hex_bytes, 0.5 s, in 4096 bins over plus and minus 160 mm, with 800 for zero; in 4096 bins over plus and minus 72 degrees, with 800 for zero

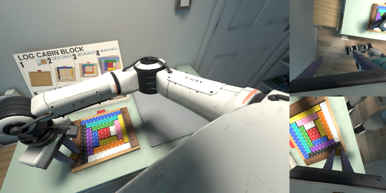R -255 469 140, -1 100 0, -18 0 -98, 25. L -439 217 -149, 0 100 0, 82 0 57, 128. Base. Head -34 48. Camera 524, 0 74 67, 100 0 0

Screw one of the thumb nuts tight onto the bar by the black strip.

8147FE8377FB8067FFFFF800800800800800800000800800800800800
